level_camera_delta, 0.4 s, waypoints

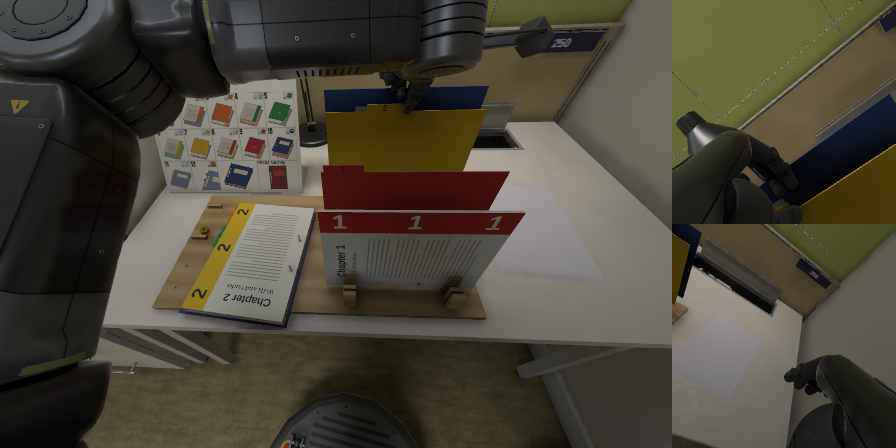R 528 115 94, 0 100 0, 22 0 98, 96, tips 15 -12 123, 21 106 124, 4 106 125, -13 107 122, -28 104 102. L 120 197 455, 2 92 39, -4 39 -92, 16, tips 15 -31 124, 23 -62 125, 7 -63 125, -10 -40 66, -22 -39 59. Base. Head 13 40. Camera 498, -3 76 65, 100 4 0

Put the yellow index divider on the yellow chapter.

R500500500500500500500 L499527495500500500491t500494499i500504499m500504499r499500500l501499500 B500500500 E500500
